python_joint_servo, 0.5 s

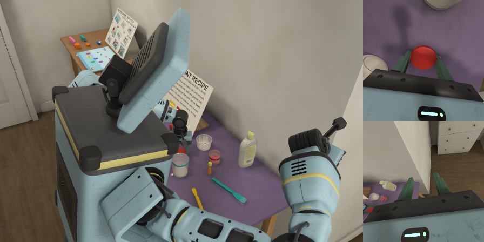R joints 133 66 -107 114 69 -53 -134, 560 -308 487, 80 16 -57, 21 -98 1, 50. L joints 53 53 -68 90 61 -72 97, 421 348 12, 0 0 -100, -87 50 0, 61. Torso joints 500. Base. Camera -162 -700 1127, 39 69 -61, 87 -49 0
right.servo_j([2.321, 1.149, -1.868, 1.986, 1.209, -0.917, -2.344])
right.gripper.move(0.050)
left.servo_j([0.925, 0.917, -1.195, 1.574, 1.066, -1.256, 1.689])
left.gripper.move(0.061)
torso.move(0.500)
base.move(0.000, 0.000, 0.000)

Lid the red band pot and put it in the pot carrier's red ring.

left.servo_j([1.013, 0.967, -1.123, 1.723, 1.134, -1.440, 1.808])
left.gripper.move(0.051)
